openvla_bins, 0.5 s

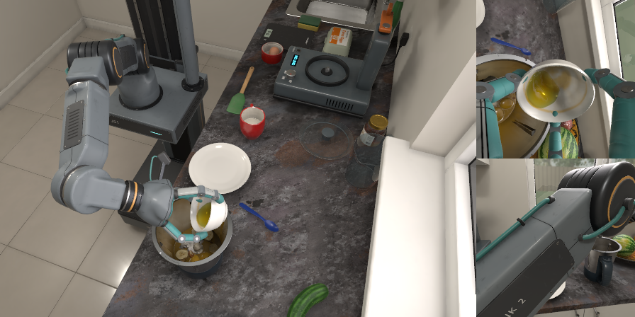R -71 114 731, 82 25 51, 40 39 -83, 83, tips 0 -51 146, 44 24 147, -42 23 146. Camera 916, 0 -58 -81

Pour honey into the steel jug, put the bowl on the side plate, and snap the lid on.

120 129 127 138 166 101 122 128 128 128 128 128 128 128 128 128
